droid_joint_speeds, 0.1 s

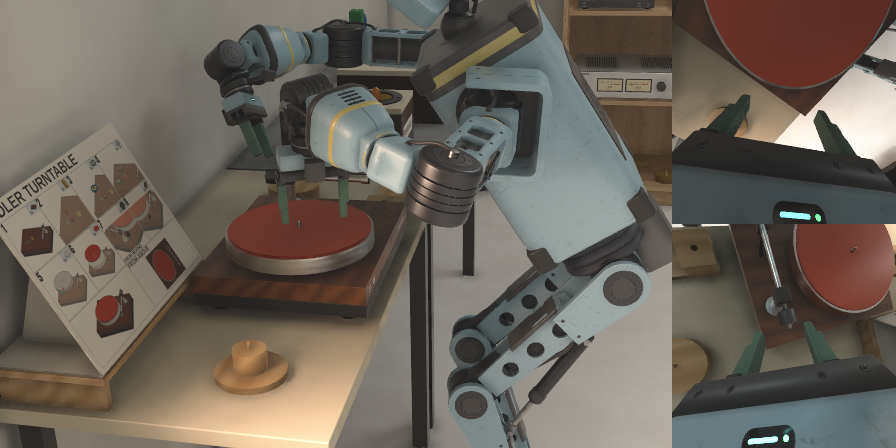R joints 124 16 -88 65 125 -91 -125, 545 -22 183, -40 40 -82, 17 92 36, 54. L joints 126 82 -77 128 104 -98 -24, 377 359 202, 2 -9 -100, -95 -31 1, 90. Torso joints 331. Base. Camera 101 1946 856, 14 -91 -39, -99 -13 -5

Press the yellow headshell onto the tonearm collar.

[0.18, 0.08, -0.09, 0.24, -0.18, 0.07, 0.43, 0.51, 0.00, 0.00, 0.00, 0.00, 0.00, 0.00, 0.00, 0.18, 0.000, 0.000, 0.000, 0.00]
